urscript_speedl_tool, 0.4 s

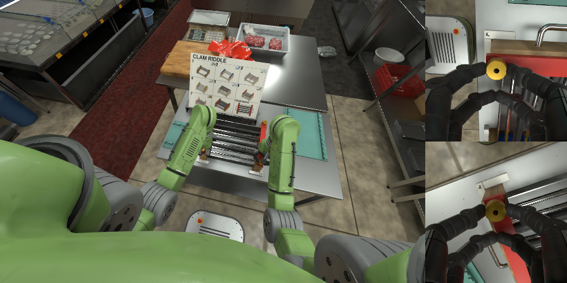R 239 679 298, 0 100 0, -86 0 52, 19, tips 18 -17 146, 18 17 146, -18 7 142, -18 -5 142. L -33 678 346, 0 100 0, 21 0 98, 19, tips 18 17 146, 18 -17 146, -18 -6 142, -18 6 142. Base. Head 13 60. Camera 800, 0 87 50, 100 0 0

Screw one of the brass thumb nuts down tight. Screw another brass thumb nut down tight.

speedl(in_tool([0.015, -0.034, -0.001, 0.00, 0.00, 2.10]), a=5) # right
rq_move(247) # right
set_thumb([0.000, 0.000, 0.000]) # right
set_index([0.000, 0.000, 0.000]) # right
set_middle([0.000, 0.000, 0.000]) # right
set_ring([0.000, 0.000, 0.000]) # right
speedl(in_tool([0.015, -0.032, 0.000, 0.00, 0.00, 2.09]), a=5) # left
rq_move(247) # left
set_thumb([0.000, 0.000, 0.000]) # left
set_index([0.000, 0.000, 0.000]) # left
set_middle([0.000, 0.000, 0.000]) # left
set_ring([0.000, 0.000, 0.000]) # left
set_base([0.000, 0.000, 0.000])
set_head([0.00, 0.00])
